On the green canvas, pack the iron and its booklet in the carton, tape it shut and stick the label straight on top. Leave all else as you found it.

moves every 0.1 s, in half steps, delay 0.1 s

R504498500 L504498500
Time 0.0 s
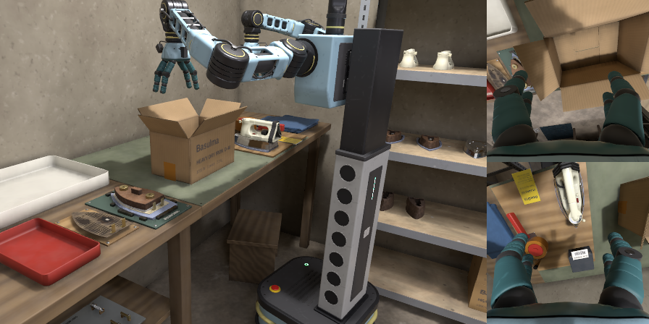C519 R511543638500600500433500425112t519434631i519566631m481566631r481434631e575499679 L451542542500600500567500574112t519566631i519434631m481434631r481566631e494520488

R504494500 L504494500
R502482500e498484498 L504482500e498482500
R502464500e498468498 L502464500e498466502
R504446500e498452498 L502446500e496452504
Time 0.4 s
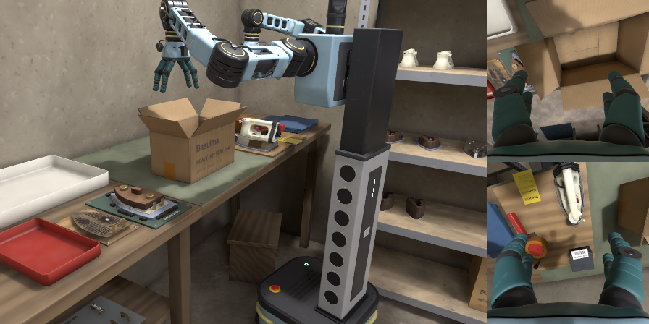C519 R511541638501600500433500426112t519434631i519566631m481566631r481434631e575498679 L451541542500600500567500574112t519566631i519434631m481434631r481566631e493519488

R504440500e498446498 L504438500e496446504
R504440500e498444498 L504438500e498444502
R504444500e498446498 L504442500e498444502
R504446500e498448498 L504446500e498446502
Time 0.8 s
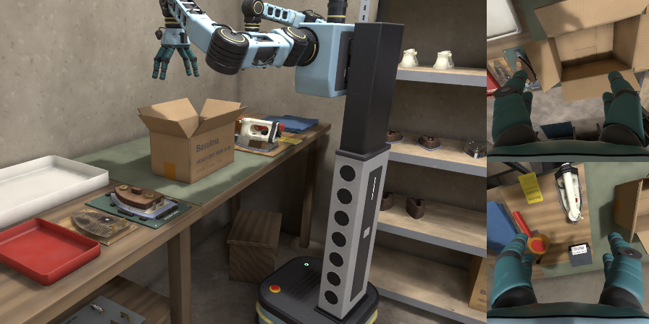C519 R511533638500600500433500426112t519434631i519566631m481566631r481434631e575490679 L451532542500600500567500574112t519566631i519434631m481434631r481566631e493511488

R504450500e498452500 L504450500e498450500
R504450500e498450500 L504450500e500448500
R504458500e498452502 L502456500e502448498
R504472500e498464500 L502470500e502460498
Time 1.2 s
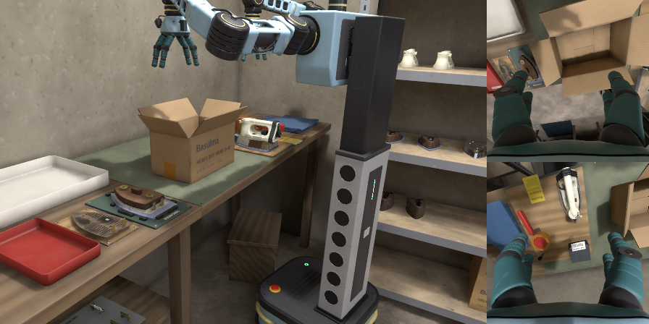C519 R511523638501600500433500425112t519434631i519566631m481566631r481434631e575481679 L451522542500600500567500574112t519566631i519434631m481434631r481566631e493502488

hold
L504494500
R502496500
hold
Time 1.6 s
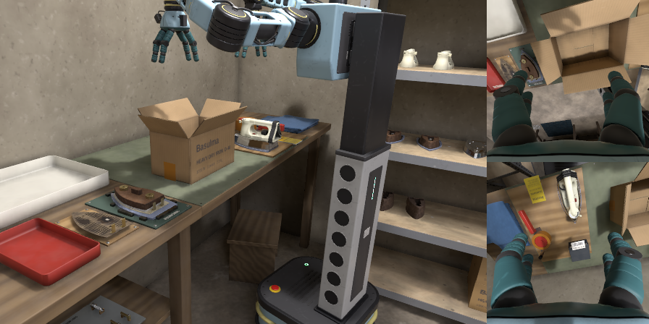C519 R511521638501600500433500426112t519434631i519566631m481566631r481434631e575477679 L451520542500600500567500574112t519566631i519434631m481434631r481566631e494498488

hold
hold
B499503502
B497511506
B495521510
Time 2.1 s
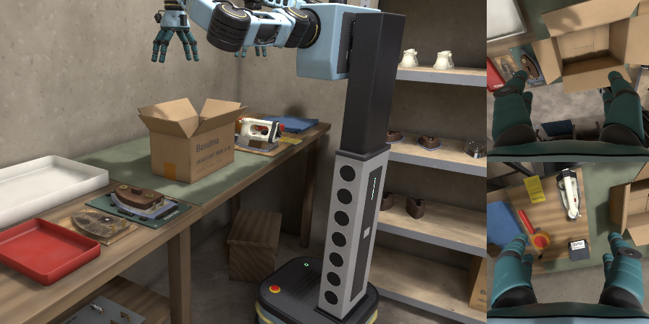C519 R510521637500600500434500425112t519434631i519566631m481566631r481434631e574476679 L451520541500600500567500575112t519566631i519434631m481434631r481566631e494498487

B493531515
B491539520
B489546523
B488551525
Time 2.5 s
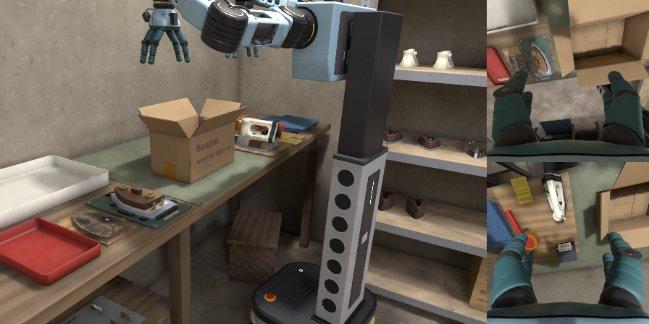C519 R500521620500600500437500422112t519434631i519566631m481566631r481434631e563476667 L446520521500600500563500578112t519566631i519434631m481434631r481566631e491498471

B487554527
B486555528
B486554527
B487551526
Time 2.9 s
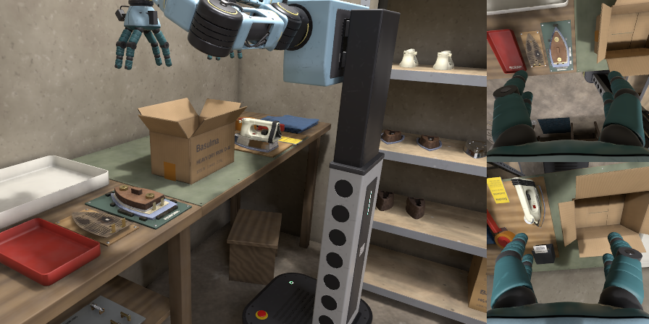C519 R485521590501600500444500417112t519434631i519566631m481566631r481434631e545476643 L439520487500600500556500583112t519566631i519434631m481434631r481566631e489498443

B489546524
B491539520
B493531516
B495523511
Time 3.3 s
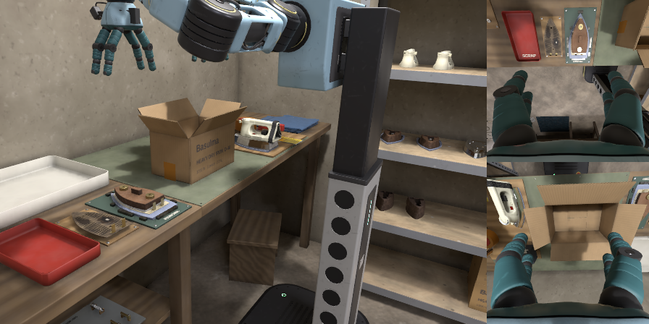C519 R475521565501600500450501414112t519434631i519566631m481566631r481434631e531476622 L436520459500600500550499586112t519566631i519434631m481434631r481566631e489497417

B497513506
hold
hold
hold
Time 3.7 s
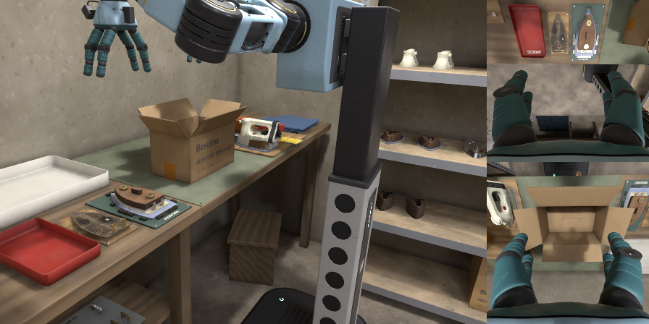C519 R473521560501600500451501413112t519434631i519566631m481566631r481434631e527477615 L435520453500600500549500587112t519566631i519434631m481434631r481566631e489497409

hold
hold
R525518527t500504500i500496500m500496500r500504500
R552536562t500512500i500488500m500488500r500512500
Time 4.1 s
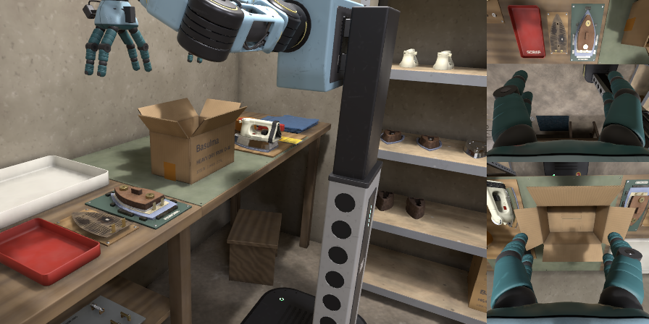C519 R473521560501600500451500413112t519434631i519566631m481566631r481434631e526476614 L435520453500600500549500587112t519566631i519434631m481434631r481566631e489498409

R572552593t500512500
R580556601t500511500i500489500m500489500r500511500
R580558601t500511500i500489500m500489500r500511500e591532574
R578558595t500511500i500489500m500489500r500511500e598530566
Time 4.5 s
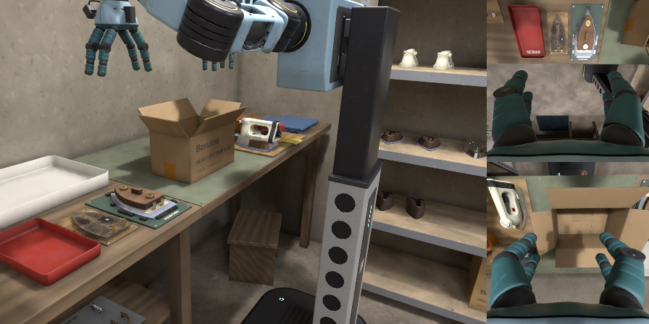C519 R484529575500600500451499413087t519449631i519552632m481552632r481448632e537481626 L436520454500600500549500587112t519566631i519434631m481434631r481566631e489498409

R576558595t500511500i500490500m500490500r500510500e604530558
R576558595t500511500i500490500m500490500r500510500
R578558599t500505500i500489500m500489500r500511500
R580558599t500505500i500496500m500496500r500504500
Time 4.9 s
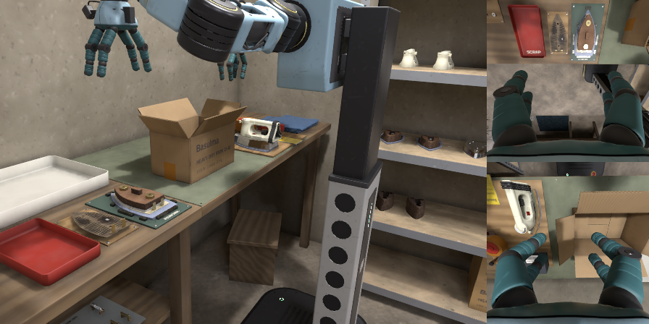C519 R495539590500600500451500413061t519463632i519540632m481540632r481460632e554487637 L435520453500600500549500587112t519566631i519434631m481434631r481566631e489498409

R578562597i500496499m500496499r500504499
R576564593t500503499i500495499m500495499r500505499
R573572589t500511498i500482497m500482497r500518497
R569578585t500504499i500494499m500494499r500506499
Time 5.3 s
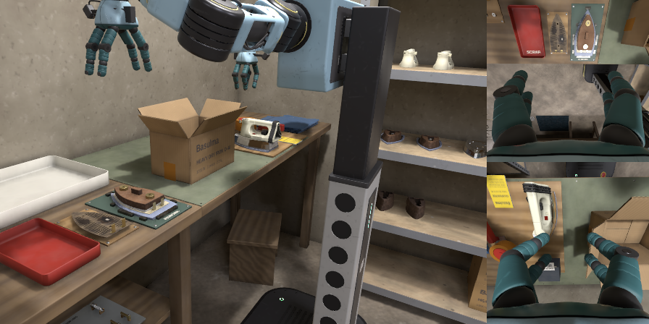C519 R508549607500600499451499413050t519467631i519533631m481533631r481467631e574493642 L436520454500600500549500587112t519566631i519434631m481434631r481566631e489498409

R565588581502500500500t500498500i500503500m500503500r500497500
R561594574
R550604560i500505501m500505501r500495501
R536608543
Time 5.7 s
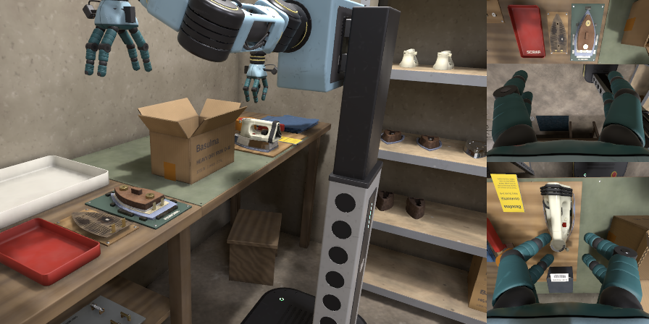C519 R518564620500600499451499413047t519468631i519532630m481532630r481468630e589497641 L436520453500600500549500587112t519566631i519434631m481434631r481566631e489498409

R521580523
R510544510
hold
hold
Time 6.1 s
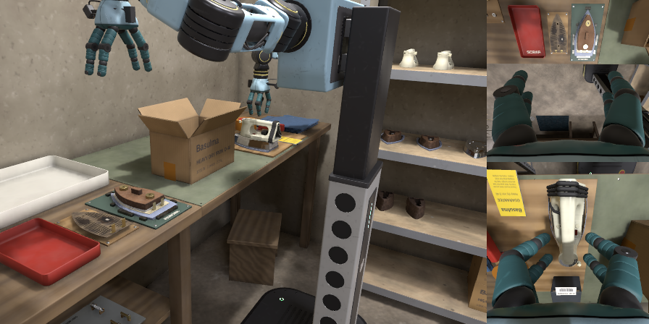C519 R521577625500600500451500413049t519467631i519533631m481533631r481467631e593500641 L436520454500600500549500587112t519566631i519434631m481434631r481566631e489498410

hold
hold
hold
R502520500t500505500i500495500m500495500r500505500e492500502
R502540500e486500503
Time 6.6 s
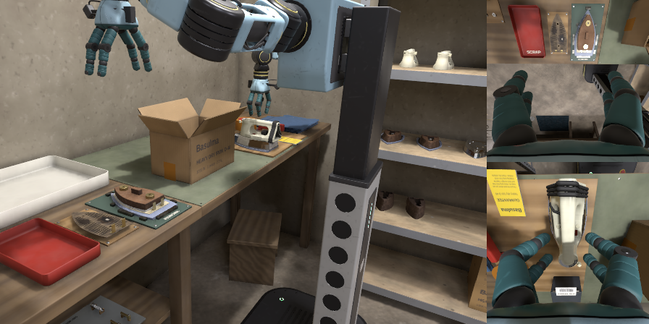C519 R521577625500600500451500413049t519467631i519533631m481533631r481467631e593500641 L436520453500600500549500587112t519566631i519434631m481434631r481566631e489498410

R502554498t500505500i500495500m500495500r500505500e484508503
R504558498t500504500i500495500m500495500r500505500e482510503
R504560498t500504500i500495500m500495500r500505500e482518501
R504558500t500504500i500495500m500495500r500505500e480516501
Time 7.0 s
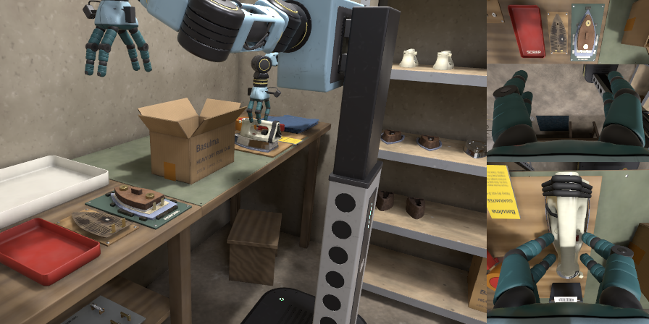C519 R521586625500600500451500413037t519474631i519527631m481527631r481473631e590501641 L436520453500600500549500587112t519566631i519434631m481434631r481566631e489498410

R502540498t500504500i500495500m500495500r500505500
R502520500t500504500i500495500m500495500r500505500
Rt500504500i500495500m500495500r500505500
R504502500500502500500t500504500i500495500m500495500r500505500
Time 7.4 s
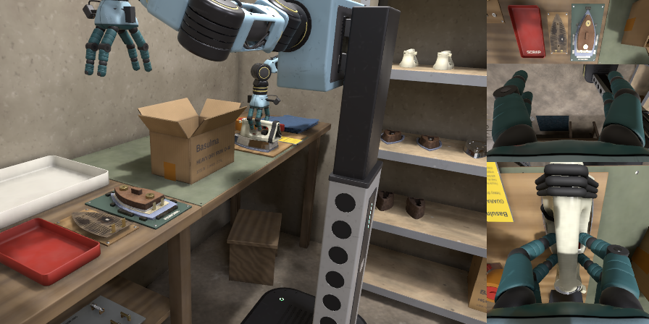C519 R521592624500600500451500413026t519479631i519521631m481521631r481479631e588503641 L436520454500600500549500587112t519566631i519434631m481434631r481566631e489497409

Rt500504500i500495500m500495500r500505500
Rt500504500i500495500m500495500r500505500
Rt500504500i500495500m500495500r500505500
Rt500504500i500495500m500495500r500505500
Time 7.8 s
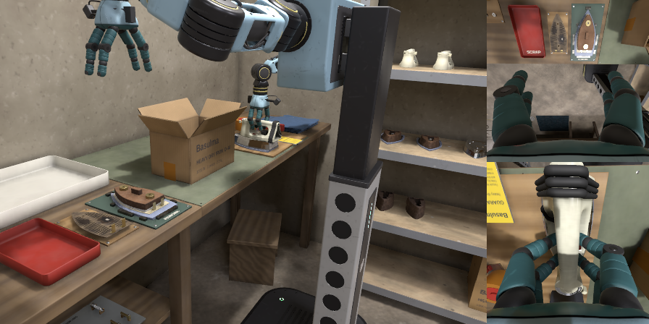C519 R521592624500600500450500413015t519484631i519515631m481515631r481485631e588503641 L436520453500600500549500587112t519566631i519434631m481434631r481566631e489497409

Rt500504500i500495500m500495500r500505500
Rt500504500i500500499m500495500r500505500
Rt500499500i500500499m500495500r500505500
Rm500500499r500503500
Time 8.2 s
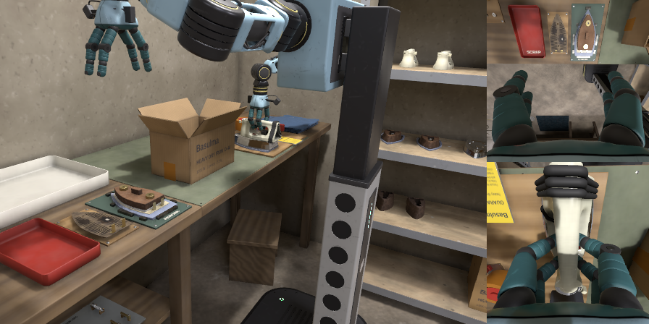C519 R521592624500600500450500413010t519487631i519513631m481510631r481490631e588503641 L436520453500600500549500587112t519566631i519434631m481434631r481566631e489497409

Rt500510496i500483493m500484492r500515493
R502496500t500521490i500468482m500470481r500529481
R502478500t500527484i500459471m500462471r500538470
R500452500500496500500t500522486i500459470
R498418502502488500500t500520488r500535472
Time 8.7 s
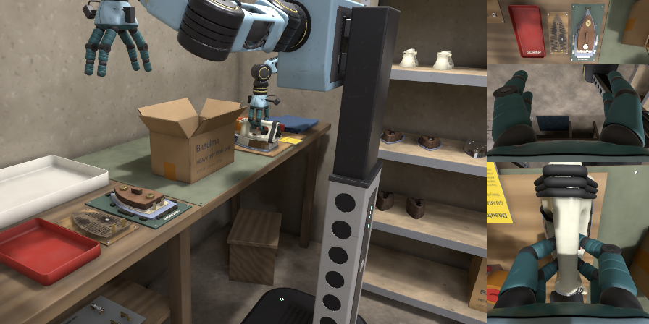C519 R521593624500600499450499413003t519493628i519512631m481507630r481494630e588503641 L435520454500600500549500587112t519566631i519434631m481434631r481566631e489497409

R494388502504480502500t500518489i500462471r500533474
R490368498504468502500i500467474m500465473
R488338500504460500500
R486334501504456500500
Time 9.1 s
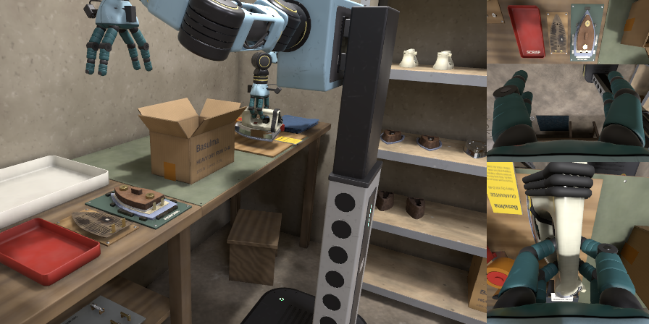C519 R521579625500600499459499409000t519496626i519507630m481506629r481496629e592500641 L436520454500600500549500587112t519566631i519434631m481434631r481566631e489498409

R484336503502454500500
R486348503502454500500
R484352501502454500500
R478364491504454502500e468468505
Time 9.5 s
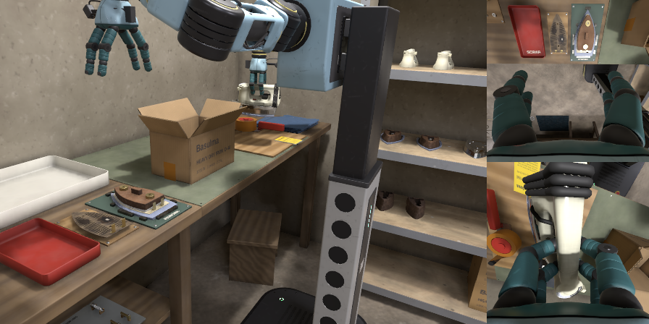C519 R518554626501600499483499401000t519496626i519507630m481506629r481496629e593496641 L436520454500600500549500587112t519566631i519434631m481434631r481566631e489497409

R469378477504452502500e456470508
R458400458504452502500e438466508
R444422440504452502500e422468507
R433448421502452502500e404470502
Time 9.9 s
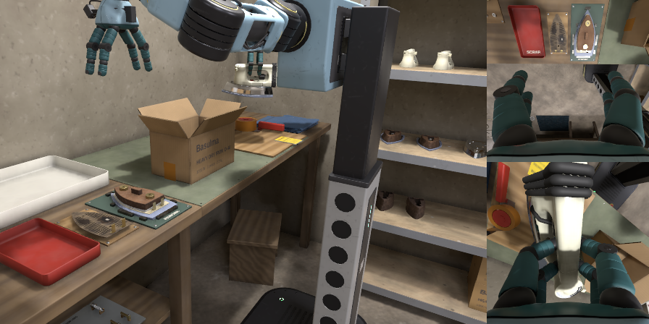C519 R515538625501600499507499400000t519496626i519507630m481506629r481496629e587491641 L436520454500600500549500587112t519566631i519434631m481434631r481566631e489498409

R424468407502452502500e392476498 L502500496
R420480399502454502500e384478489
R418484395502454502500e377480479
R418486393502454502500e379482471
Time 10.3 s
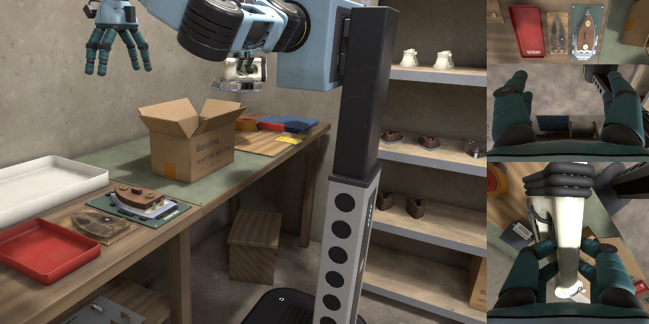C519 R501531610501600499537499407000t519496626i519507630m481506629r481496629e570487641 L435520454500600500549500587112t519566631i519434631m481434631r481566631e489498409

R418484393502452502500e379482461
R418484393502452504500e384482451
R418484393502454504500e386486442
R418484395500454504500e392488434
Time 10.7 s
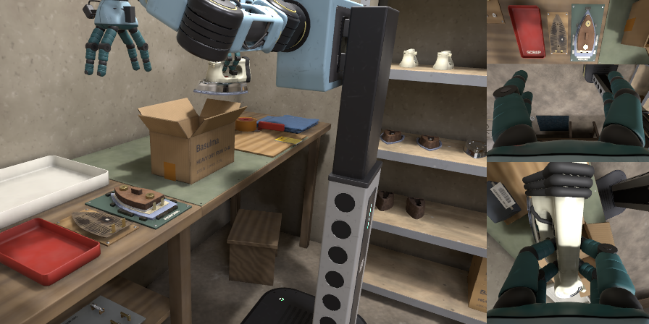C519 R487531593502600500561499421000t519496626i519507630m481506629r481496629e550485635 L435520454500600500549500587112t519566631i519434631m481434631r481566631e489498409

R418484395500454504500e399490426
R418482395500452504500e403492416
R424482401502456504500e413492413
R447482428502468506500e442492436
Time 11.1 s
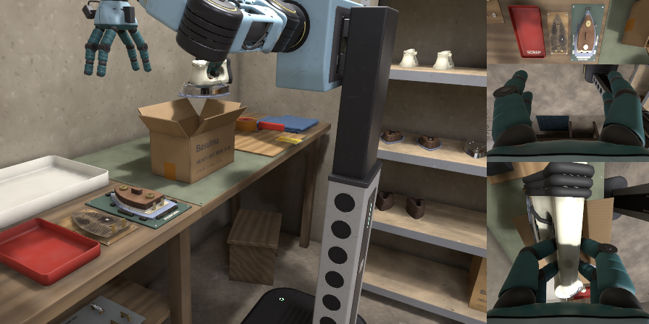C519 R473531575502600500580498440000t519496626i519507630m481506629r481496629e532484623 L435520454500600500549500587112t519566631i519434631m481434631r481566631e489498409

Re471494465
R496484488500494506500
hold
hold
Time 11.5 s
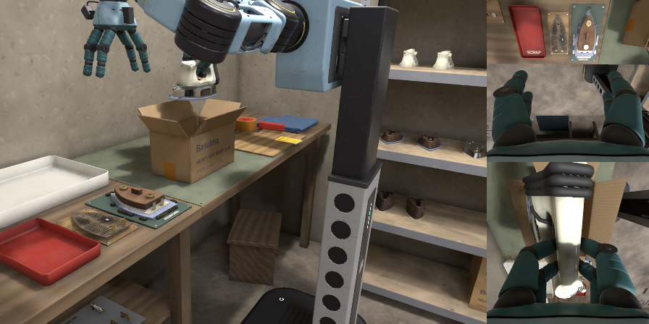C519 R466531565502600500588499452000t519496626i519507630m481506629r481496629e525483615 L435520453500600500549500587112t519566631i519434631m481434631r481566631e489498409

hold
hold
hold
R506482498502500504500
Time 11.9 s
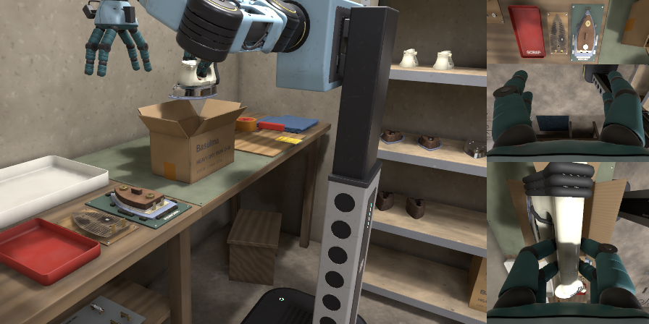C519 R466531566501600500587499452000t519496626i519507630m481506629r481496629e525484615 L435520454500600500549500587112t519566631i519434631m481434631r481566631e489498409

hold
hold
hold
hold
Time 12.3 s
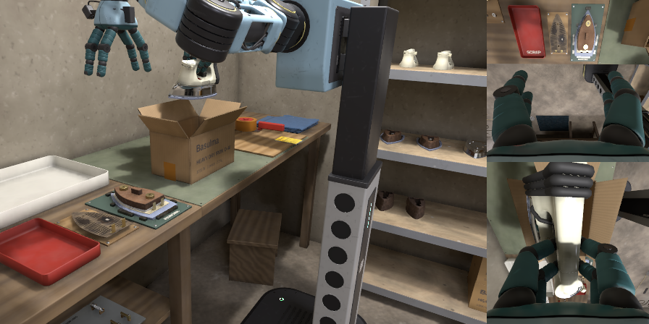C519 R466531566500600500587500452000t519496626i519507630m481506629r481496629e525483615 L435520454500600500549500587112t519566631i519434631m481434631r481566631e489498409

hold
R506530498e498516502
R506576498e496536504
R506612500e494554504
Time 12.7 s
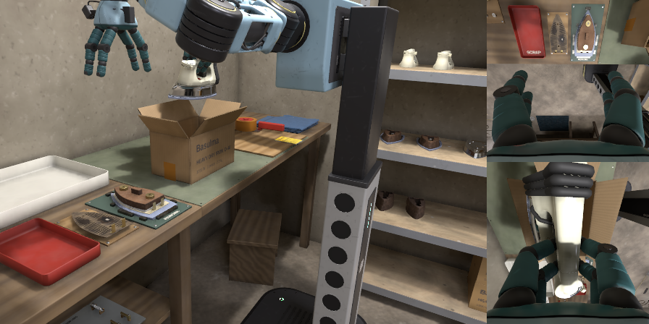C519 R466532566500600500587500452000t519496626i519507630m481506629r481496629e525484615 L435520454500600500549500587112t519566631i519434631m481434631r481566631e489498409

R506622502e492556500
R506624500e496550500
R508626500e496556496
R508624498e490558488
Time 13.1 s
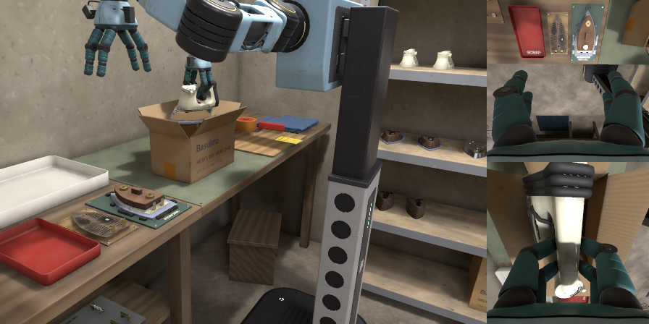C519 R466554566501600500587499451000t519496626i519507630m481506629r481496629e524494616 L435520454500600500549500587112t519566631i519434631m481434631r481566631e489498409

R508624498e491562484
R506620498e493560482
R506610500e493556480
R506582500e495544482
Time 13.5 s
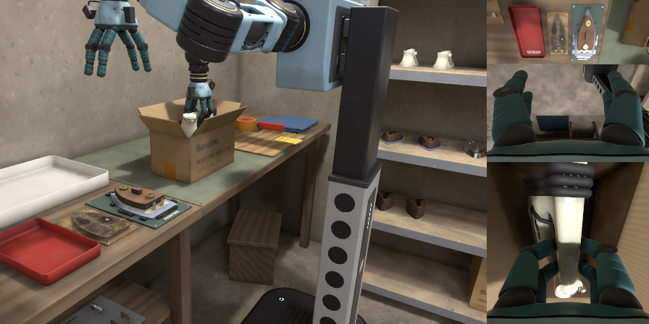C519 R466577566501600500587499451000t519496626i519507630m481506629r481496629e523504614 L435520454500600500549500587112t519566631i519434631m481434631r481566631e489498409

R506552500e495528486
R506530500e496518490
R506518498e496512492
R504506498e496506494
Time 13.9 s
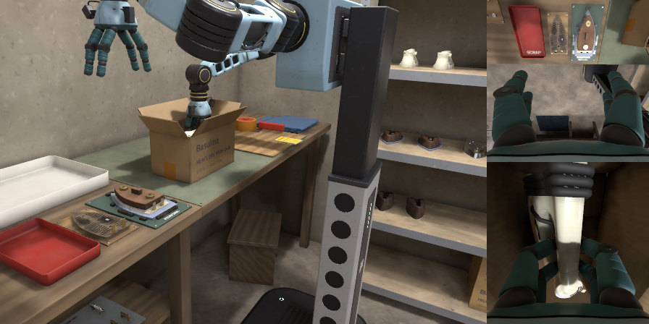C519 R466591566501600500587499451000t519496626i519507630m481506629r481496629e523511611 L435520454500600500549500587112t519566631i519434631m481434631r481566631e489498409

R506502500i500465473e496504496
Re498502496
hold
hold
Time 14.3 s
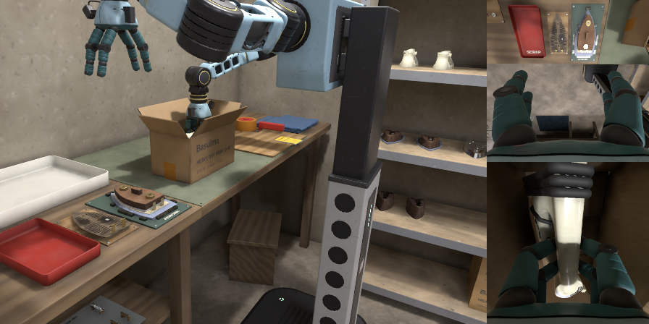C519 R466592565501600501588500452000t519496626i519507630m481506629r481496629e523512610 L435520453500600500549500587112t519566631i519434631m481434631r481566631e489498409

hold
R508512502498500502500t500509496i500480489m500480489r500518489
R506514500t500499500i500501500m500501500r500499500
R508514500t500498500i500502500m500502500r500498500
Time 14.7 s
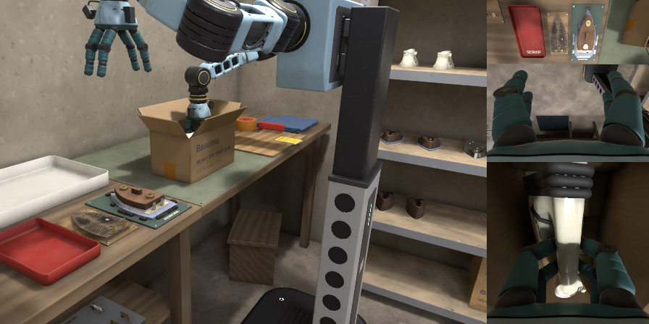C519 R465592565501600500588499452000t519496626i519507630m481506630r481495629e523512610 L435520453500600500549500587112t519566631i519434631m481434631r481566631e489498409

Rt500496501i500505500m500504500r500497500
R512512500t500487503i500514501m500513500r500488500
R512512500t500468505i500531501m500525501r500471500
R512512500t500457506i500533501m500528502r500463500
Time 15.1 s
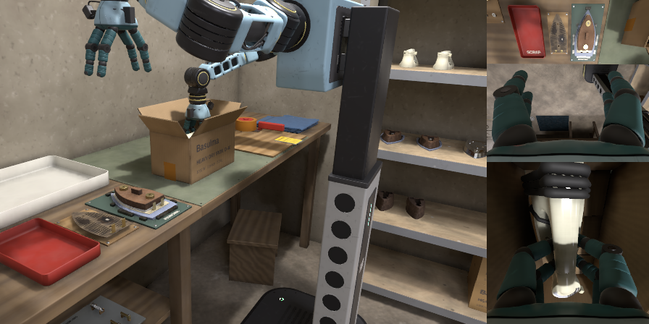C519 R465593566501600500588499452002t519493624i519512629m481511630r481489630e522512610 L435520454500600500549500587112t519566631i519434631m481434631r481566631e489498409

R510504500t499455503i500521501m500521501r500477501
R508464498t499467497i500509500e502476512
R506412502t500496500r500500501e501450520
R506376504t500513502r500501500e505434526
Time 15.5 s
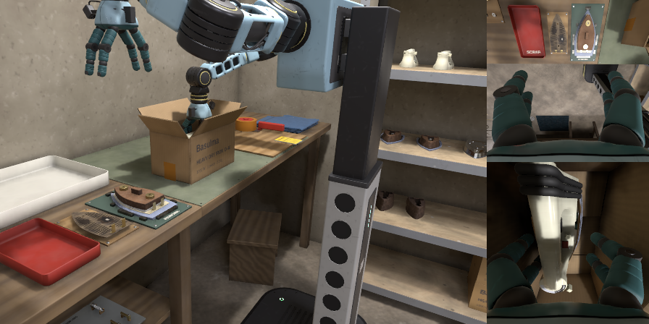C519 R466592565501600500588499452080t518444629i519540631m481538631r481458631e523512611 L436520454500600500549500587112t519566631i519434631m481434631r481566631e489498409

R506362504t500517503r500502500
R508358506500502500500t500511501m500501500
R514360511500504498500
R535376527500512498500
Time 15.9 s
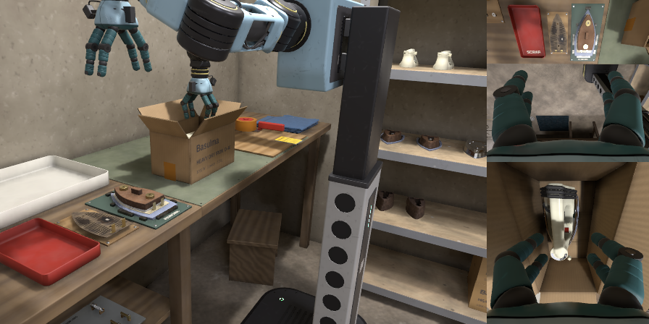C519 R466568566499600500587501451066t518458631i519541631m481540631r481459631e524501615 L436520453500600500549500587112t519566631i519434631m481434631r481566631e489497409

R560398548500522498500e552448554
R583434571500534498500
R601464586500542498500
R608486592500546496500
